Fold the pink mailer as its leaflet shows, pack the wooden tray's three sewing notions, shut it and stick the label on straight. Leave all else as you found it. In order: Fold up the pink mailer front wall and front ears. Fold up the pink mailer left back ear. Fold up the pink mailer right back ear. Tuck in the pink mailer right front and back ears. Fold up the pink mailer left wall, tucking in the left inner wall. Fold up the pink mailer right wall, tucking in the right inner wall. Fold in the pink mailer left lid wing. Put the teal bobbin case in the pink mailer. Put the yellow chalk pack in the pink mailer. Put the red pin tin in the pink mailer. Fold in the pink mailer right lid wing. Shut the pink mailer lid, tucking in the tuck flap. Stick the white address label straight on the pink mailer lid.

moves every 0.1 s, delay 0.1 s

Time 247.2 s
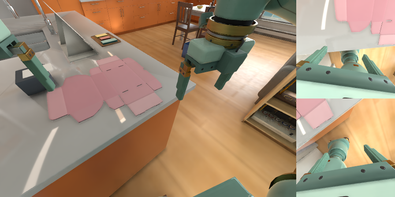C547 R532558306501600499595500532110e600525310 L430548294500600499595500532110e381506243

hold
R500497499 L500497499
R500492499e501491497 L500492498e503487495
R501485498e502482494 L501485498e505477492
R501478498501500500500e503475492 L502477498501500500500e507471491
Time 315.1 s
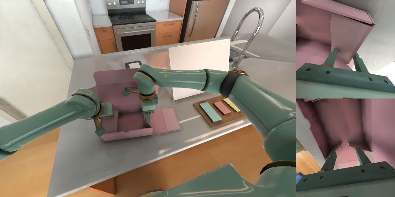C547 R496619330499600498484502599060e568566326 L449620331497590543401504485050e391576265

L495518500504500503500
L492520500508500502489
L490513500510500502500
L490508499510500502471
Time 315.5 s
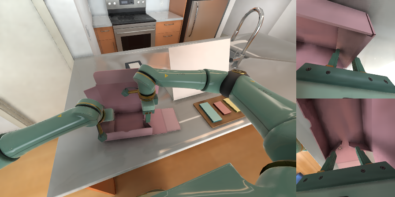C547 R496619330499600498484502599060e569566326 L447626330493586550401501485037e391579264

L493504500506500502500
hold
hold
hold
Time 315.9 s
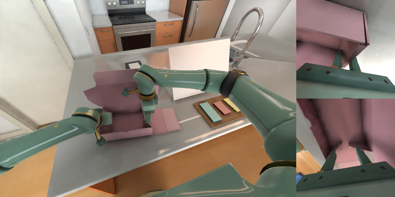C547 R496619330499600498484502599060e568566326 L445626330494582557401502485021e389581260

hold
hold
hold
hold
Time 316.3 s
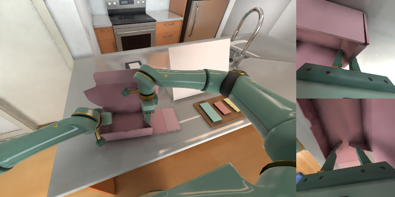C547 R496619330500600497484503599060e568566326 L445626330494582557401503485020e388581259

L501505501497499502510
L505506502496499502513
L506509503
L503511502
L501512501499500501500
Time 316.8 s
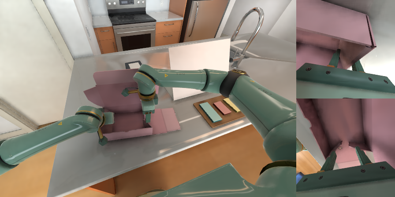C547 R496619330500600497484503599060e568566326 L447628330492584554401501485033e391582261

L500511501499500500490
L498508501499500500486
L495507501500500500490
L495506501500500501490
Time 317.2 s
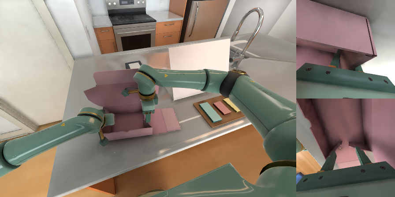C547 R496619330500600498484502599061e569566326 L447630330493584553401501485028e391583261

L493506500500500502490
L493506501500500502490
hold
hold
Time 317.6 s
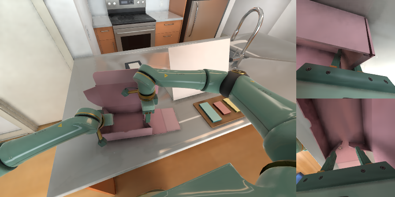C547 R495619330499600497484502599060e568566326 L446630330494584553401503485026e389582260

hold
hold
L495503501500500501500
L495500501501500500500
L495498501501500499490
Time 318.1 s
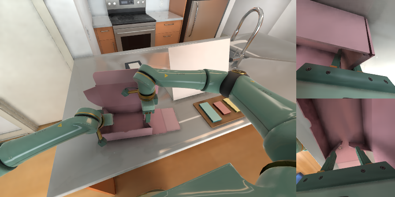C547 R495619330499600498484502599060e568566326 L446630330495584553401503485025e389582260

L495496501501500499500
L496496501502500500490
L496497501502500501490
L497498501502500501490
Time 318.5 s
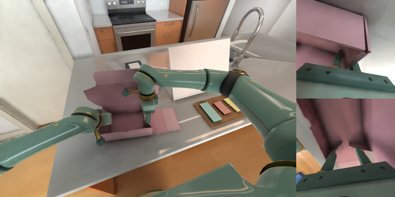C547 R496619330500600497484502599060e568566326 L445629330497585553401506485020e388582259

L497499502501500501490
L497499502501500501491
hold
hold
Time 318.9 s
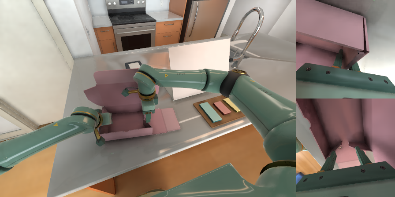C547 R496619330500600498484502599060e568566326 L445629330497585553401506485018e388582259

hold
hold
L501500502500500503510
L504501502498500504512
L506503498493500505500
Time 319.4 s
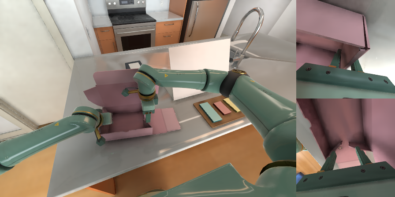C547 R496619330500600498484502599061e569566326 L446629330495585553401504485030e389582259

L505504495488500505500
L503506493485500504500
L503508493486500502481
L501506496491500501500
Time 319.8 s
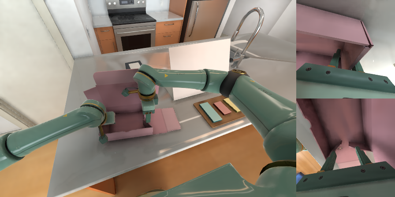C547 R496619330500600498485502599061e569566326 L447631327490592538401495485031e393580265

L498505498495500501472
R502509501498500499500 L496505499
L496505499
L497504499497500502500
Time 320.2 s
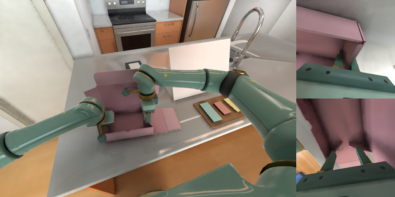C547 R496619330500600497485503599061e568566326 L446631327492593535401497485015e392579265

L499504499498500500500
L499503500498500499500
L499503500498500499500
R502509500
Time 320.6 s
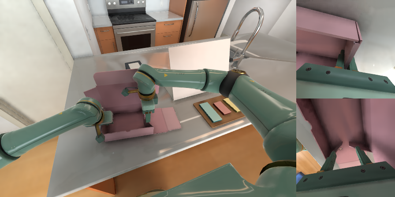C547 R496619330500600497484503599061e568566326 L445631326495594535401500485009e391579264

hold
hold
L500500501500500500500
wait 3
R502507499499499499500 L499501501503499501506
R502505499499498499508 L498502502508498501500
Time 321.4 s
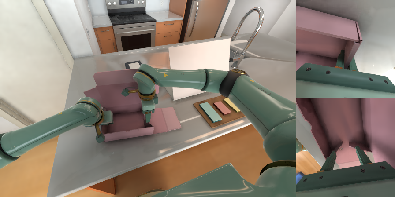C547 R496619330500600497484503599061e568566326 L446631326495594535401500484009e391579263

R502505499498498499500 L498503504512498502500
L498504506513499503500
R501507500 L497505507513499503500
L497507506512499503500
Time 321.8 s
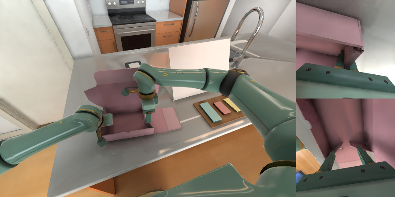C547 R496619330501600496483504598068e568565326 L445631328492587549401501484010e390582261

L497510505508499502500
L498512504
hold
hold
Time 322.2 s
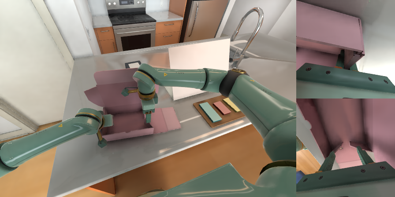C547 R496619331501600496483504598068e568566327 L445631329492585552401500484010e390583260

L497512504
L497512504506499501510
L497512504506499502507
hold
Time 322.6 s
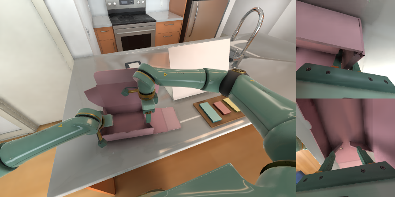C547 R496619331501600496483504598068e568565327 L445631329492585552401501483019e390583260

L498513504506499501500
hold
hold
hold
hold
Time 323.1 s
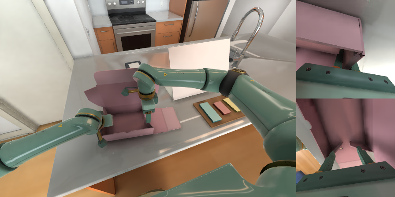C547 R496619330501600496483504598068e568566327 L445631329492585552401501483017e390583260

L498506505
L499500506
R501503500 L499499507
R501498500 L500501506505499501490
R501489501 L500503503
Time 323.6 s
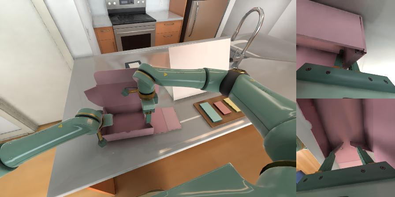C547 R496619330501600496483504598069e568565326 L445630329491584554401501483017e390583260

R504481502500498500497
R522480506502489501500 L499504501
R541484511503478501470
R542491511502469501500
